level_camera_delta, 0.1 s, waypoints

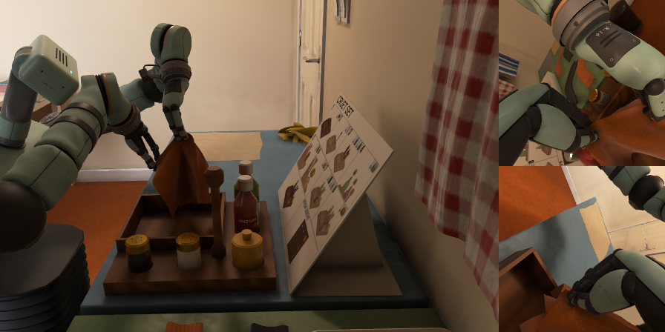R -214 326 845, 36 93 0, -1 0 100, 0, tips 10 38 104, 18 37 103, 2 45 107. L -147 265 844, 19 98 0, 0 0 100, 0, tips 14 -32 105, 16 -44 106, 4 -41 105. Base. Camera 482, -1 37 93, 100 2 0

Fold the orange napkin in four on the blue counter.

R498492500500500506500t504518492i498493497m501490494 L504500502500500503500t500479491i500515493m500505497 B500500500
